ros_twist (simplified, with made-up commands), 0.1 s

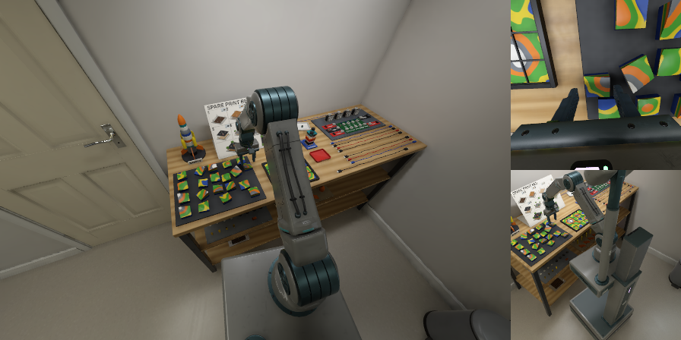R 622 54 68, -1 -1 -100, -18 98 -1, 55. Base. Camera 1 135 715, 64 -13 -75, -19 -98 0

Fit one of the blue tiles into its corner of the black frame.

twist: {linear: {x: 0.006, y: 0.007, z: -0.005}, angular: {x: 0.00, y: 0.00, z: 0.00}}
gripper: {position: 0.055}
cmd_vel: {linear: {x: 0.000, y: 0.000}, angular: {z: 0.00}}
